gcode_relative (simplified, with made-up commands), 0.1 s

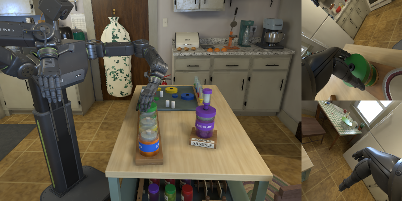R 476 -309 1185, 0 0 -100, 79 -62 0, 81, tips 13 -10 103, 18 89 104, 3 90 105, -11 90 102, -24 88 86. L 541 113 988, 1 0 -100, 1 100 0, 81, tips 13 10 103, 18 -88 104, 3 -85 105, -11 -81 102, -23 -80 90. Base. Camera 1117 -711 1447, -51 76 -39, 84 55 -2

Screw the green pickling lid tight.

T2 G91 G1 X-0.2 Y-0.6 Z-0.1 A0.2 B0.1 C-0.2 S69.5
